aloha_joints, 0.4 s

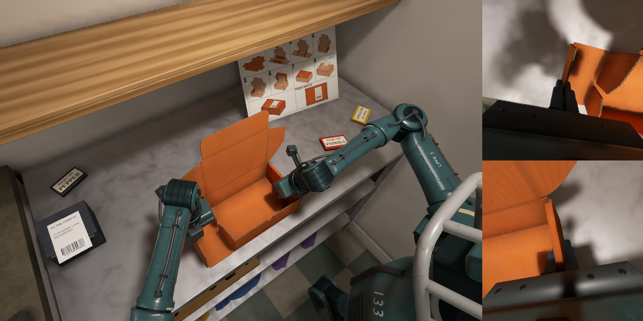R joints 104 33 -100 118 68 -84 95, 473 -101 24, 51 -7 -86, -13 -99 0, 9. L joints 95 40 -81 90 94 -103 43, 498 205 55, -1 1 -100, -13 -99 -1, 2. Torso joints 258. Base. Camera 218 325 751, 44 -44 -79, -67 -74 4
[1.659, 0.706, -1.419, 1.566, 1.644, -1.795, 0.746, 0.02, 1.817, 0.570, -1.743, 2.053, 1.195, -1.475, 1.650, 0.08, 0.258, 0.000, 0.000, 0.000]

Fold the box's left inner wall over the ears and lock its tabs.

[1.668, 0.703, -1.413, 1.557, 1.649, -1.805, 0.744, 0.00, 1.806, 0.561, -1.766, 2.065, 1.146, -1.472, 1.683, 0.00, 0.258, 0.000, 0.000, 0.000]
